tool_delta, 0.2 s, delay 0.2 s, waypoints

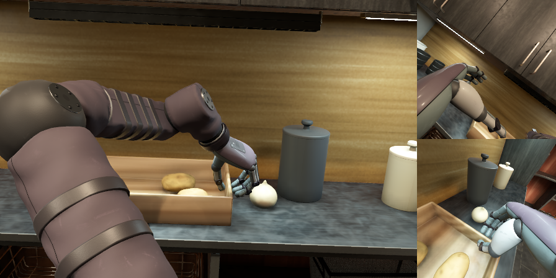R 63 357 865, -7 93 35, 98 0 20, 14, tips 15 27 140, 21 56 141, 4 56 141, -12 57 136, -27 59 121. L -390 121 564, 64 4 76, 71 34 -62, 114, tips 15 24 137, 21 -109 141, 4 -109 141, -13 -110 136, -28 -111 118. Camera 433, 1 28 96, 100 -4 0

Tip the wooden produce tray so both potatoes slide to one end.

R491500522500501500492t500506500i501500500m500496499r500492500l500492500 L500500500500500500500
